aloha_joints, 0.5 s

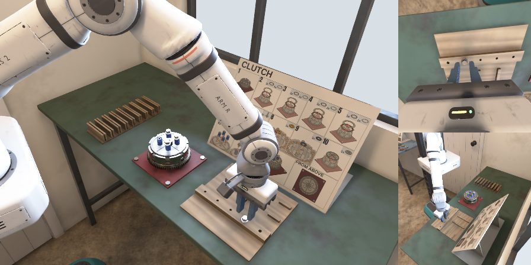R joints 34 55 90 1 36 -46, 553 -330 58, 0 1 -100, -20 98 1, 22. Torso joints 591. Camera 188 -643 672, 45 64 -62, 82 -57 1
[0.594, 0.958, 1.563, 0.016, 0.629, -0.807, 0.20, 0.591]

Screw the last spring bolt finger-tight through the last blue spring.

[0.593, 0.973, 1.557, 0.015, 0.618, -0.805, 0.20, 0.590]
